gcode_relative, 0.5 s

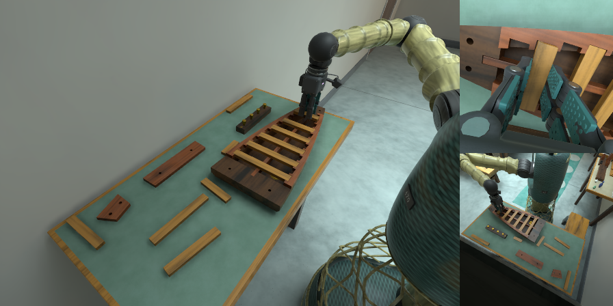R 446 -379 82, 0 1 -100, 35 94 1, 23. Base. Camera 492 467 587, 22 -71 -67, -96 -29 0

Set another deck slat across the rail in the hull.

G91 G1 X-0.4 Y0.4 Z-9.2 A0.3 B0.0 C0.0 S0.0
